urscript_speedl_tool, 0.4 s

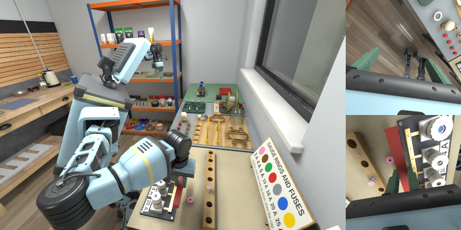R 1 524 413, 2 100 5, -97 1 25, 20. L -123 304 1198, 0 100 0, 37 0 -93, 110. Base. Camera 1461, -3 47 88, 100 6 0

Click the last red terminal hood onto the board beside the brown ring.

speedl(in_tool([0.003, 0.056, 0.084, 0.00, -0.02, -0.02]), a=5) # right
rq_move(254) # right
speedl(in_tool([0.000, 0.000, 0.000, 0.00, 0.00, 0.00]), a=5) # left
rq_move(0) # left
set_base([0.000, 0.000, 0.000])
